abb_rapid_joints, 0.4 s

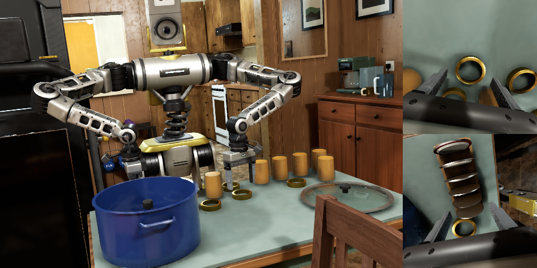R joints 79 57 -121 125 66 -63 -16, 275 -222 79, -9 0 -100, -100 0 9, 78. L joints 70 40 -107 111 -116 69 93, 345 144 64, 0 0 -100, 27 -96 0, 91. Torso joints 469. Base. Camera 1525 -345 492, -94 28 -18, 30 95 -9
T_ROB_R: MoveAbsJ [79.4,57.0,-120.9,124.8,65.5,-63.4,-15.8], vmax, fine, tool0;
T_ROB_R: g_MoveTo 78.1;
T_ROB_L: MoveAbsJ [70.1,40.3,-107.2,110.9,-116.4,68.5,93.5], vmax, fine, tool0;
T_ROB_L: g_MoveTo 90.6;
Set_torso [468.7];
Set_base [0.0,0.0,0.0];

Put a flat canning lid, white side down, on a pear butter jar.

T_ROB_R: MoveAbsJ [76.0,55.4,-121.5,121.3,63.0,-60.3,-15.9], vmax, fine, tool0;
